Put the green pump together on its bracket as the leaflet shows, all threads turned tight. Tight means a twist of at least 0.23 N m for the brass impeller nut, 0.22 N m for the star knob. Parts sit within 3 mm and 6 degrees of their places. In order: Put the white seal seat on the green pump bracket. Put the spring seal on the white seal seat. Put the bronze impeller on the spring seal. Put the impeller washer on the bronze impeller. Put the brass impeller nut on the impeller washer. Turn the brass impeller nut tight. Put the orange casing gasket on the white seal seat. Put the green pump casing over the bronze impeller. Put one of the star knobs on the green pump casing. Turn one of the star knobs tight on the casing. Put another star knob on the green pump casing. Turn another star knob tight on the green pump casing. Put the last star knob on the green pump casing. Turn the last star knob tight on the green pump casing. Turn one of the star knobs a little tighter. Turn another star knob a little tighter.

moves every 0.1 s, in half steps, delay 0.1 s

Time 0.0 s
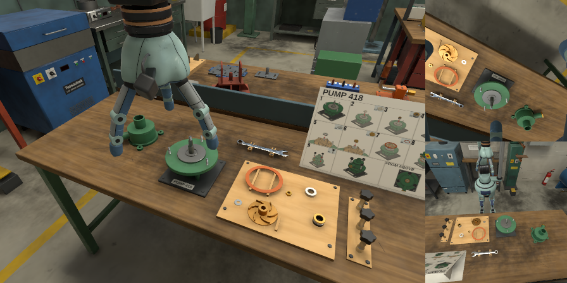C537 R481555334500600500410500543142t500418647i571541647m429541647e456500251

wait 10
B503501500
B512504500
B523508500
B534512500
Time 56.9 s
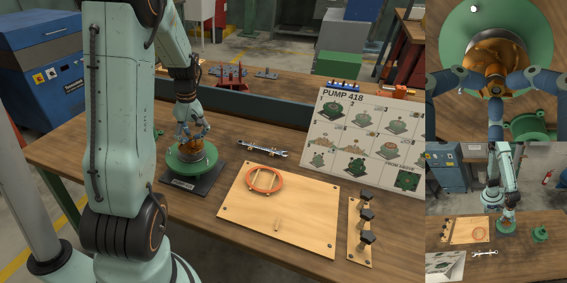C537 R480624419500600500400500497025t500479633i518510633m482510632e470507351

R500498500498398500500
R500500500500436500500
hold
R500500500500498500500
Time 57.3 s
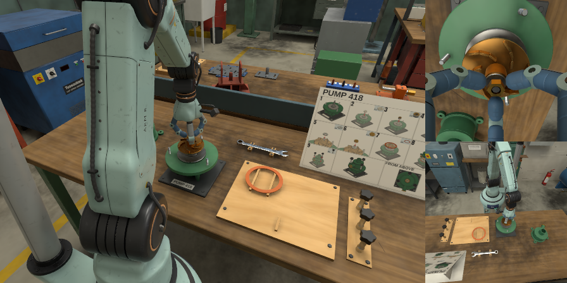C537 R480624419500600499425500434025t500479633i518510633m482510632e470507351

hold
Rt500505500i495498500m505498501
R500500500502502500500m509495501
R500500500502504500500t500505500i495497500m504498500
R500500500500504500500t500504500i495497500m505497500
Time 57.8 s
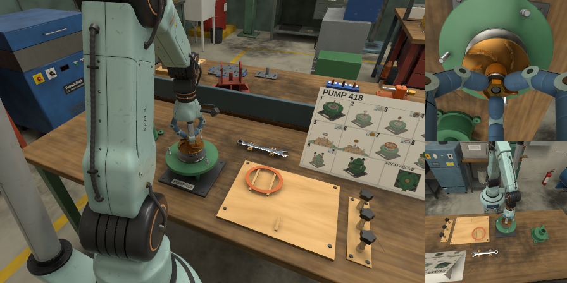C537 R480624419500600500426500433018t500483633i515509633m486508633e470507351

R500500500500510500500t500501500i495497500m500500499
R500500500500532500500t500500499i498499498m504498497
R500500500500558500500t500502497i495497495m507496495
R500500502500584500500
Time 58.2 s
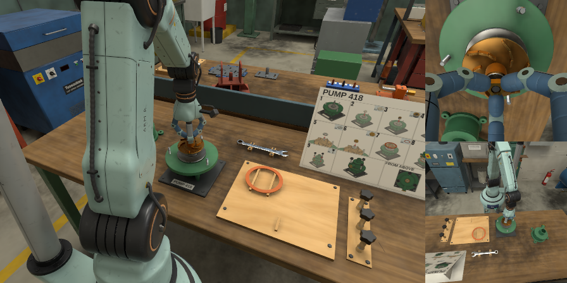C537 R480624419500600500418500443014t500484633i512507634m487508634e470507351

R500500502500602500500t500503498
R500500500500610502500t500503498i494498496m506495495
R502500500500608502500t500504498i493498496m507494495
R502500500500610500500
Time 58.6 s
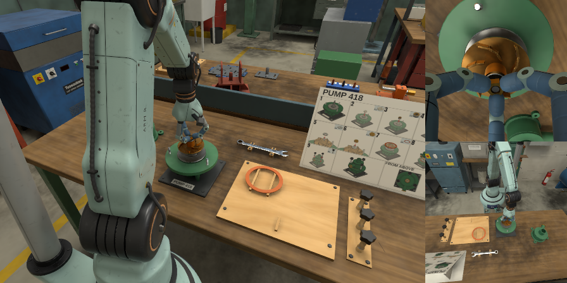C537 R480624419500600500401500512013t500485632i513506632m488507633e470507351

R502498500500612500500
R502498500500608500500
R502500500500610500500
R500500500500610500500i493498495
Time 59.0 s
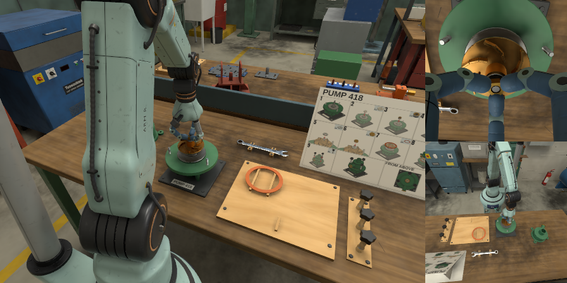C537 R480624419500600500442500581012t500485632i513507632m488507633e470507351

R502500500500610500500
R502500500502608502500
R502500500502608500500
R502500500500608500500
